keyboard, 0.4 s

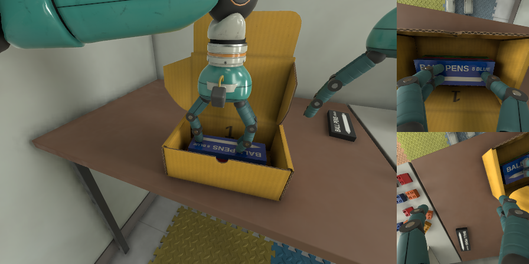R 258 127 225, 0 100 0, -81 1 59, 126, tips 0 -75 145, 12 74 147, -12 74 147. L 44 206 281, 0 100 -3, -96 1 28, 69, tips 0 44 146, 12 -43 146, -12 -43 146. Base. Head 16 34. Camera 1049, 0 56 83, 100 0 0

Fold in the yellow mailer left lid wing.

R> a28 f1 s9 i3 q4 l1 x15 thumb 0 12 0 index 0 -12 0 middle 0 -12 0 L> a2 r29 s5 z37 thumb 0 21 -1 index 0 -17 0 middle 0 -20 -2
